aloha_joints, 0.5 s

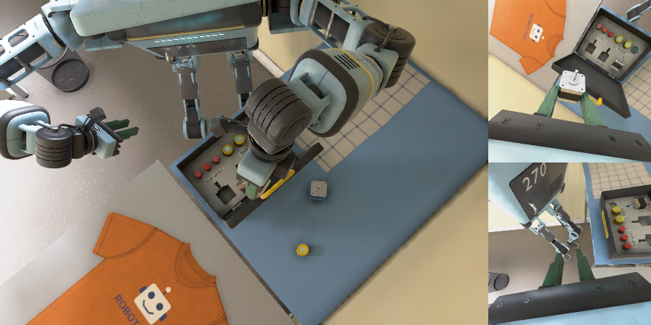R joints 116 63 -82 121 -46 85 -77, 332 -189 984, -49 49 -72, 70 71 1, 25. L joints 139 28 -74 79 -79 103 -69, 563 131 1171, 19 -18 -97, -79 56 -26, 42. Torso joints 380. Base. Camera 751 135 1829, -33 -4 -94, 8 99 -7
[2.425, 0.482, -1.294, 1.386, -1.381, 1.792, -1.208, 0.38, 2.017, 1.099, -1.424, 2.114, -0.801, 1.481, -1.347, 0.22, 0.380, 0.000, 0.000, 0.000]

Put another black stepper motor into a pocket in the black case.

[2.588, 0.253, -1.569, 1.612, -1.444, 1.788, -1.121, 0.29, 2.014, 1.098, -1.426, 2.115, -0.804, 1.478, -1.348, 0.22, 0.382, 0.000, 0.000, 0.000]
